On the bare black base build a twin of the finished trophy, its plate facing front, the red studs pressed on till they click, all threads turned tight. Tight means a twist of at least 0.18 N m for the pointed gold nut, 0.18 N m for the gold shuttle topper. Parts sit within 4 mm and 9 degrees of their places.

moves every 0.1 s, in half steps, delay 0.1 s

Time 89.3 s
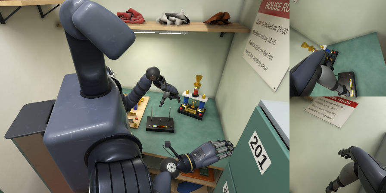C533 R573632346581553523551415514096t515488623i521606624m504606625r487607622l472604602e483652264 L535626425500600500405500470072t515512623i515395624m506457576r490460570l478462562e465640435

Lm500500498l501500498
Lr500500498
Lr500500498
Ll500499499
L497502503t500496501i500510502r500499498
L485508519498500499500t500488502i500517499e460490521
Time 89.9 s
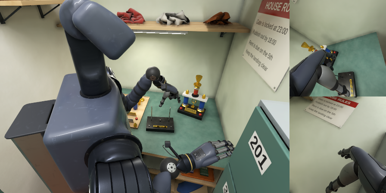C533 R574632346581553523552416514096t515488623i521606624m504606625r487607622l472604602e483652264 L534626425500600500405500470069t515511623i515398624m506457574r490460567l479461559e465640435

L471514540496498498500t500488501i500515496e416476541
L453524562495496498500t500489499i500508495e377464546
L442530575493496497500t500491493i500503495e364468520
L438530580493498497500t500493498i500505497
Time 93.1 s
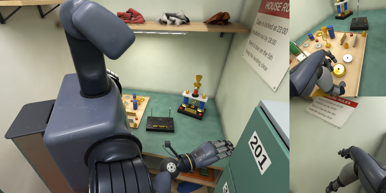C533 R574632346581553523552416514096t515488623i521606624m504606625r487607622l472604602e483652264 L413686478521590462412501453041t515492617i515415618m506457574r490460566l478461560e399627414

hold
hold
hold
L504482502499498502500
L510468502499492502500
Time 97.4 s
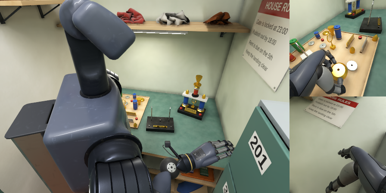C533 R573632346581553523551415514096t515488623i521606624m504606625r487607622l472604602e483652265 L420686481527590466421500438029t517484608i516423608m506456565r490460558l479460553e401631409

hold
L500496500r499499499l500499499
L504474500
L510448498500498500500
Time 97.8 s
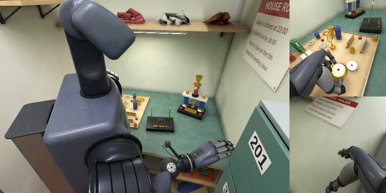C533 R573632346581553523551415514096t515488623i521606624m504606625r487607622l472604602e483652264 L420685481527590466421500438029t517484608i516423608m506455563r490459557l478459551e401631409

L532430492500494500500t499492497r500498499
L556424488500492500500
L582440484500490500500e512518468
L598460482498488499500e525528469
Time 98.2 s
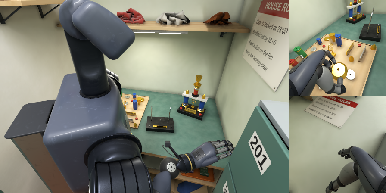C533 R573632346581553523551415514096t515488623i521606624m504606625r487607622l472604602e483652265 L429670479528590467424500435029t517483607i516422608m506455563r490457556l478459551e400632402

L607472482499486497500
L607476482501486498500
L606478479500486500500
L606478479498486499500
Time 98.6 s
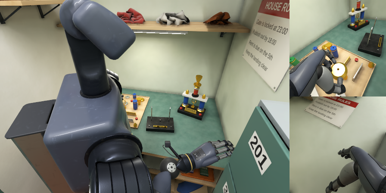C533 R573632346581553523552416514096t515488623i521606624m504606625r487607622l472604602e483652265 L452664475531590470431500428029t517483607i516422608m506455563r490457556l478459551e406638398

L606476479499486497500
L607476480500486500500t498494498
L607478480500486500500e549530502
L607478482501486498500e551528508
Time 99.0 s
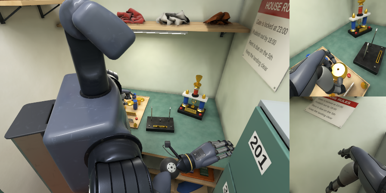C533 R573632346581553523551415514096t515488623i521606624m504606625r487607622l472604602e483652265 L475659471534590473439499421029t516483607i516422608m506455563r490457556l478459551e415643397

L606478479501486498500e532514521
L606476479500486500500e533512530
L606476479500486500500
L607476482500486500500
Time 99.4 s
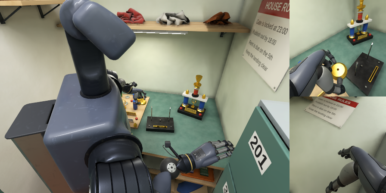C533 R573632346581553523551415514096t515488623i521606624m504606625r487607622l472604602e483652265 L499654467537590477448500415029t516483607i516422608m506455563r490457556l478459551e425647403

L607478480500486500500
L606480479500486500500
L603484480500486500500
L596494481500486500500e574508516
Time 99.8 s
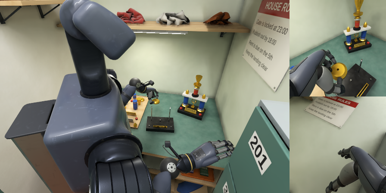C533 R574632346581553523552416514096t515488623i521606624m504606625r487607622l472604602e483652265 L522649463539590481457500410029t516483607i516422608m506455563r490457556l478459551e443651408

L565514487e529500513
L528528495501496498500e497498501
L507526499e490502493
L501514498e496502494
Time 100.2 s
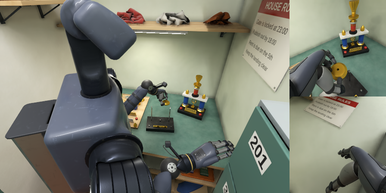C533 R574632346581554523552416514096t515488623i521606624m504606625r487607622l472604602e483652265 L534653461540590484463500407029t516483607i516422608m506455563r490457556l478459551e447652409

L501506498500500500500e499500497
hold
hold
hold
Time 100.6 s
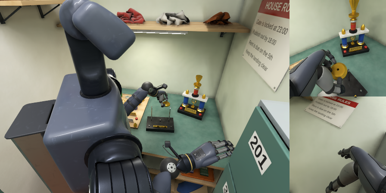C533 R574632346581553523552416514096t515488623i521606624m504606625r487607622l472604602e483652265 L534654461540590484463500407029t516483607i516422608m506455563r490457556l478459551e446652409

L514502493i502511496
L528504486502500501500
L536506483503500499500e513500506
L533508484e501496518
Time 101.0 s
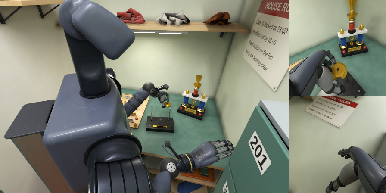C533 R573632346581553523551415514096t515488623i521606624m504606625r487607622l472604602e483652265 L538655459540590484463500407029t516483608i516422608m506455563r490457556l478459551e449652409

L519512491e496496514
L507512499
L500512500
L501510498
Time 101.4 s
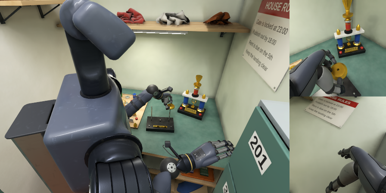C533 R573632346581553523551415514096t515488623i521606624m504606625r487607622l472604602e483652265 L542657457541590485463501407029t516483608i516422608m506455563r490457556l478459551e448652410

L501506498
hold
hold
hold
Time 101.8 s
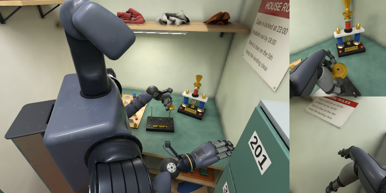C533 R573632346581553523552415514096t515488623i521606624m504606625r487607622l472604602e483652265 L542658457541590485463501407029t515483608i516422608m506455563r490457556l478459551e448652409

L500522500
L500548500
L500566500
L500576500e471498491
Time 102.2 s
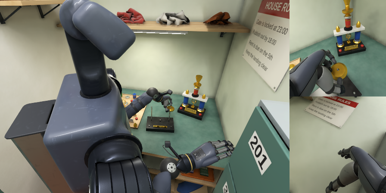C533 R573632346581553523552416514096t515488623i521606624m504606625r487607622l472604602e483652265 L542665457541590485463501407029t515483608i517423608m506455563r490457556l478459551e446652406

L500582500e467494505
L497580501e476496500
L498568499e490500489
L501552498e497502488
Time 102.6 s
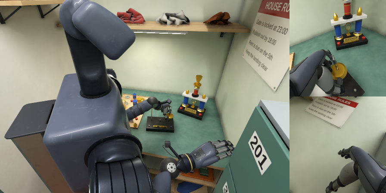C533 R573632346581553523551415514096t515488623i521606624m504606625r487607622l472604602e483652265 L542682457541590484463501407029t515483608i517423608m506455563r490457556l478459551e441651406

L500536500
L500524500
L500516500
L500514500
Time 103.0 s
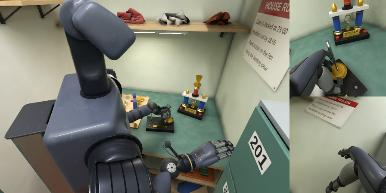C533 R573632346581553523552416514096t515488623i521606624m504606625r487607622l472604602e483652264 L542690457541590484463501407029t515483608i517423608m506455563r490457556l478459551e441652405

L500508500
hold
hold
Lt500494498i501507498
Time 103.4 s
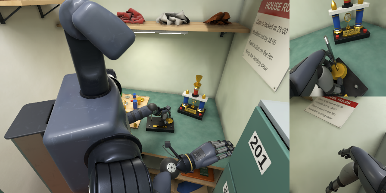C533 R573632346581553523551415514096t515488623i521606624m504606625r487607622l472604602e483652264 L542691457541590485463501407029t516483608i517423608m506455563r490457556l478459551e441652405

Lt500498500i500503500
L500500500t500501500i500499500
Lt499502501i499498501
Lt499504503i499496504
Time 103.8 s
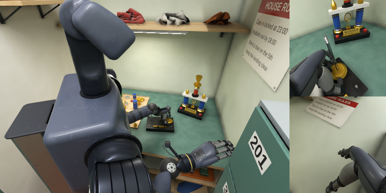C533 R573632346581553523552415514096t515488623i521606624m504606625r487607622l472604602e483652264 L542691457541590484463501407030t516484608i516423608m506455563r490457556l478459551e441652405

Lt499507508i500494509m500501504r500501502l500501502
Lt500506508i500496508m500500506r500500504l500501503
Li500497505m500500506r500501504l501503504
Lt499503503m500500506r500503504l501501505
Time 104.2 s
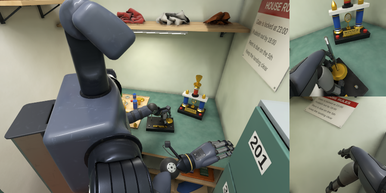C533 R573632346581553523551415514096t515488623i521606624m504606625r487607622l472604602e483652265 L542690457541590485463501407037t515488615i516416617m506456568r490458559l478460554e441652405

Lt498504502i499499501m500501505r500502504
Lt498505501r500501505l500499503
Lt500506501m500500502l500500502
L500506496t500508502
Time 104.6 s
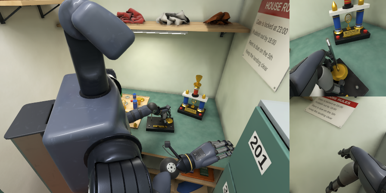C533 R573632346581553523551415514096t515488623i521606624m504606625r487607622l472604602e483652265 L542690458541590484463501407037t514487616i515415619m506457573r490460565l478460558e441652405

L499504497
L499502497t500508501
L500498496
L500492496t499506500
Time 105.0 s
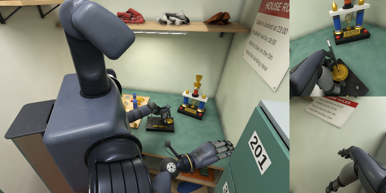C533 R573632346581553523552416514096t515488623i521606624m504606625r487607622l472604602e483652264 L542690458541590484463501407042t515492618i515415619m506456574r490460566l478461559e441652405

L498470499t499501500
L499448502t500497500
L497424507
L490410517500504500500
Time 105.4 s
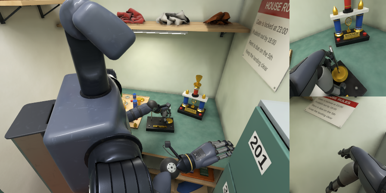C533 R573632346581553523551415514096t515488623i521606624m504606625r487607622l472604602e483652265 L542682457541590485463501407043t515494618i515415619m506456574r490460566l478461559e441651407

L475414537500508500500t500499500
L461428557500512500500
L450450574499514502500
L444466582499516502500
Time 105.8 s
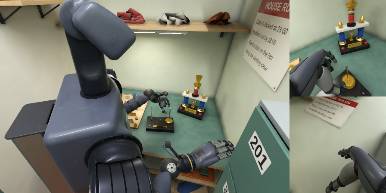C533 R574632346581553523551415514096t515488623i521606624m504606625r487607622l472604602e483652264 L535664467540590482457501410041t515492618i515415619m506456574r490460566l478461559e435646420

L442474586500516500500
L443476588500516500500
L442476586500516500500
L442474586498518499500
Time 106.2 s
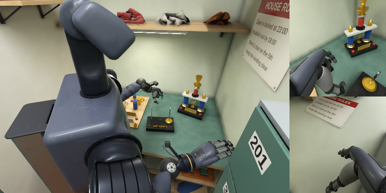C533 R573632346581553523551415514096t515488623i521606624m504606625r487607622l472604602e483652264 L522659485536590477446501416041t515492618i515415619m506456574r490460566l478461559e426636433

L442476586498518499500
L444476587500516500500
L442478586500516500500
L442476586500516500500
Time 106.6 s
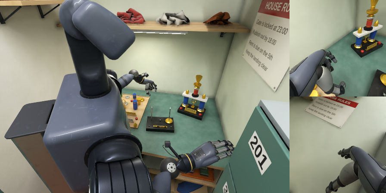C533 R573632346581553523551415514096t515488623i521606624m504606625r487607622l472604602e483652264 L510654504533590472436500423041t515492618i515415619m506456574r490460566l478461559e424626444

L443476584500516500500
L443476584502516501500
L445476585502516501500
L450478578499514502500
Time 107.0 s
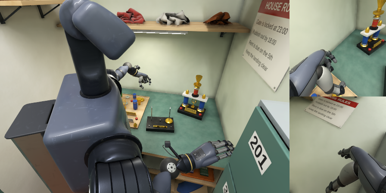C533 R573632346581553523551415514096t515488623i521606624m504606625r487607622l472604602e483652264 L497648522530590468427501432041t515492618i515415619m506456574r490460566l478461559e429615455

L460484561499510502500
L471488540502508501500
L484494521
L491496511
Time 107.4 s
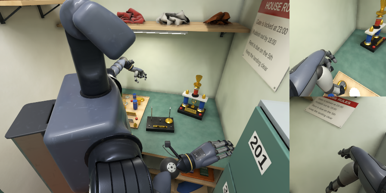C533 R574632346581553523551415514096t515488623i521606624m504606625r487607622l472604602e483652264 L489645534527590466422500438041t515492618i515415619m506456574r490460566l478461559e435606462

hold
hold
hold
hold
hold
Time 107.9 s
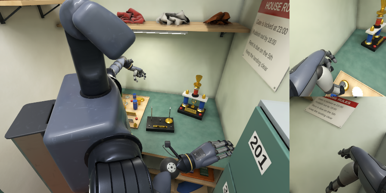C533 R573632346581553523551415514096t515488623i521606624m504606625r487607622l472604602e483652265 L488645535527590466422500438041t515492618i515415619m506456574r490460566l478461559e435606462

R500506500e500506500 L500506500e499504502
R500518500e500518500 L500518500e499514502
R500530500e500532500 L500530500e500530500
R500542500e498540499 L500540500e502540501
R500550500e496542498 L501550498e503544499
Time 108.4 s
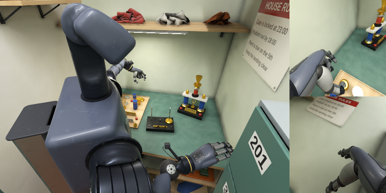C533 R573637346581553523551415514096t515488623i521606624m504606625r487607622l472604602e483658264 L488650535527590466422500438041t515492618i515415619m506456574r490460566l478461559e435611462

R500550500e496540498 L501550498e503542499
R501544498e498540499 L500544500e502540501
R501540498e500540500 L500540500e502540501
R500540500e500540500 L500540500e502540501
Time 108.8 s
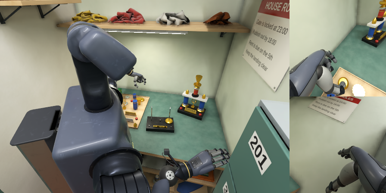C533 R574647346581553523551415514096t515488623i521606624m504606625r487607622l472604602e482667264 L488660535527590466422500438041t515492618i515415619m506456574r490460566l478461559e435620462

R500538500e502540501 L500538500e500538500
R500538500e500540500 L498538499e500538500
R500536500e500540500 L499536497e500538500
R500538500e500540500 L501538498e500538500
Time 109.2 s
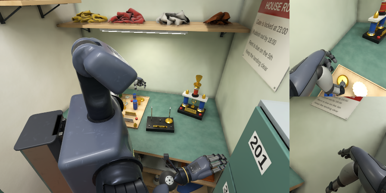C533 R574656346581553523551415514096t515488623i521606624m504606625r487607622l472604602e482675264 L488669535527590466422500438041t515492618i515415619m506456574r490460566l478461559e435629462

R500538500e500540500 L500538500e502538501
R500540500e500540500 L500540500e502538501
R500540500e500540500 L500540500e500538500
R498540499e500540500 L500538500e500538500
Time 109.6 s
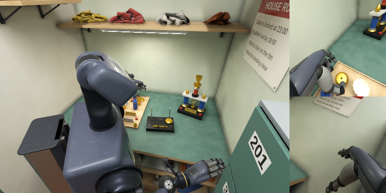C533 R574664346581553523551415514096t515488623i521606624m504606625r487607622l472604602e482684264 L488678535527590466422500438041t515492618i515415619m506456574r490460566l478461559e435638462

R499538497e500540500 L500536500e500538500
R501532498e504542502 L501530498e499538502
R500520500e505536502 L501520498e497530501
R500508500e504518502 L500508500
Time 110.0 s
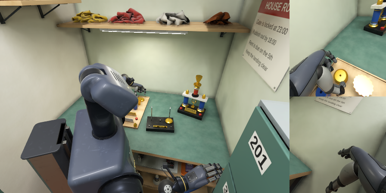C533 R573672346581554523552416514096t515488623i521606624m504606625r487607622l472604602e483692264 L488685535527590466422500438041t515492618i515415619m506456574r490460566l478461559e435646462

hold
hold
hold
hold
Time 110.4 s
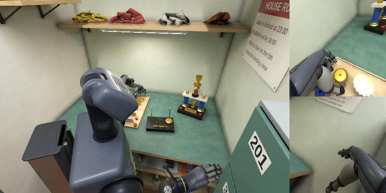C533 R573672346581553523551415514096t515488623i521606624m504606625r487607622l472604602e483693265 L488685535527590466422500438041t515492618i515415619m506456574r490460566l478461559e435646462

L499518502t500499499i500500499
L497534501
L497538501
L498532504
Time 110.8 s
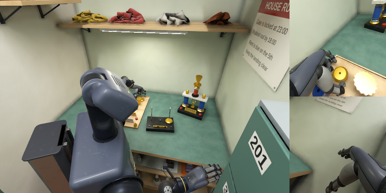C533 R573672346581553523552415514096t515488623i521606624m504606625r487607622l472604602e483693264 L488691535527590466422500438040t515491617i515415618m506456574r490460566l478461559e436647462

L499526502
L500520500
hold
L500502500
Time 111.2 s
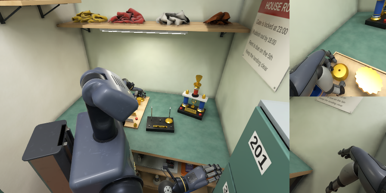C533 R573672346581553523552416514096t515488623i521606624m504606625r487607622l472604602e483693264 L488695536527590466422500438040t515491617i515415618m506456574r490460566l478461559e438648462

Lt500501500
hold
L501502498t500498497i500504494
L502506496t501495492i501505492
L502510495i501505493
L502508496t501496494i501505496
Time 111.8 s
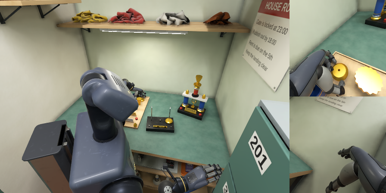C533 R573672346581553523551415514096t515488623i521606624m504606625r487607622l472604602e483693264 L488696535527590466422500438034t515487611i515420611m506456574r490460566l478461559e438649462

L501504498t501496497i501505498
Lt500499499i499500500
Lt499496500i500502500m500500499r500500499
Li500504500m500500497r500500497l501500498
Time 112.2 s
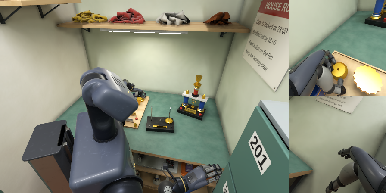C533 R573672346581553523551415514096t515488623i521606624m504606625r487607622l472604602e483693264 L488697535527590466422500438031t516485608i516422609m506456574r490460566l478461559e438649462

Lt500496499i501504499
L500494500m500500497r500500497l501500497
L500486500t500495499m500500497r500499498
L502470501i500505499m500500497r500499498l500500498
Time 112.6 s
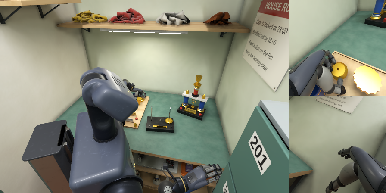C533 R573672346581553523552416514096t515488623i521606624m504606625r487607622l472604602e483693264 L488695535527590466422500438031t516485608i516422609m506456570r490460562l479461556e437649462

L501458498
L501458498t501494499i501507498m500500497r500500497l500499498
L500466500t500493499m500500497l500499498
L500478500
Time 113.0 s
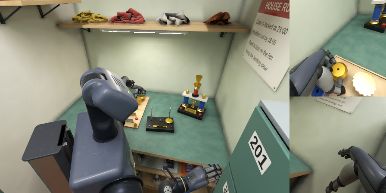C533 R573672346581553523551415514096t515488623i521606624m504606625r487607622l472604602e483693264 L489687535527590466422500438031t516485608i516422609m506456566r490459559l479460554e435647462

L500488500t500492499i501508498m500499497r500499498l500499498
L500494500
hold
Lr499499499l500499499
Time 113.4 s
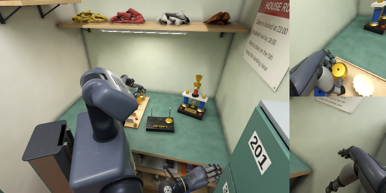C533 R573672346581553523551415514096t515488623i521606624m504606625r487607622l472604602e483693264 L489686535527590466422500438031t516485608i516422609m506455563r490458557l478458551e435646462

hold
L501496498
L501476494
L504456482
L511448455500502500500
L517452427
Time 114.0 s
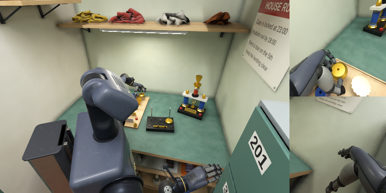C533 R573672346581553523551416514096t515488623i521606624m504606625r487607622l472604602e483693265 L489679532527590466422500438031t515485608i516422609m506455563r490458557l478458551e430648460

L518458410
L521462404
L522466401500500500500e462532461
L522466401
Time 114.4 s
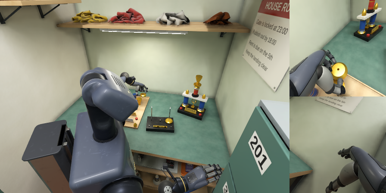C533 R573672346581553523551415514096t515488623i521606624m504606625r487607622l472604602e483693265 L494670513527590467421501438031t515485608i516422609m506455563r490458557l478458551e421656451

L522466401
L524466401
L524466401497500501500
L523466403
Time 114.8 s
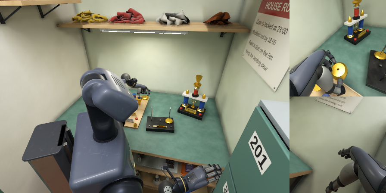C533 R573672346581553523551415514096t515488623i521606624m504606625r487607622l472604602e483693265 L498663491527591467422501438031t515485608i516422609m506455563r490458557l478458551e417661445

L523468405500502500500
L520470410500502500500
L516476430
L512484453
